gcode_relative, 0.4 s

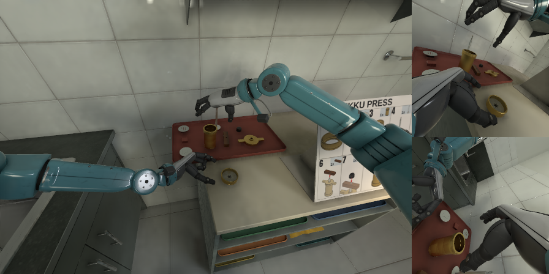R 623 -123 174, 46 10 -88, 25 94 23, 96, tips 15 -12 123, 24 106 124, 6 106 125. L 494 -91 38, -23 -88 -42, -97 26 -1, 50, tips 15 -2 125, 15 -91 125, 6 -44 74. Base. Head -10 40. Camera 184 -15 455, 75 -13 -64, -17 -98 0

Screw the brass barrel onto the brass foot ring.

T1 G91 G1 X12.8 Y2.1 Z-22.0 A-2.0 B9.7 C-0.2 S78.0
T1 M100 (thumb) 0.0 12.3 1.6
T1 M100 (index) 0.1 -15.7 0.5
T1 M100 (middle) -0.2 -12.9 -0.1
